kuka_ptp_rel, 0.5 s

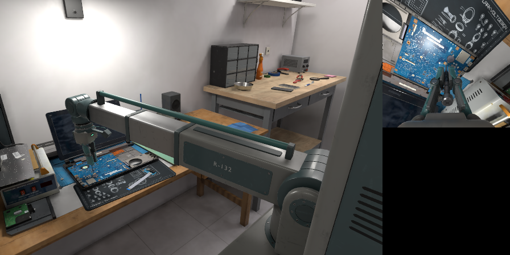R joints -13 92 164 164 -2 -95 -22, 808 163 85, -4 -4 -100, -56 83 -1, 10. Torso joints 543. Base. Camera -76 458 576, 67 -63 -38, -68 -73 1

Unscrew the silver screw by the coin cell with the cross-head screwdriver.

PTP_REL {A1 -0.17, A2 0.04, A3 -2.7, A4 -2.6, A5 -1.19, A6 0.93, A7 -27.53}
GRIP(0.3)
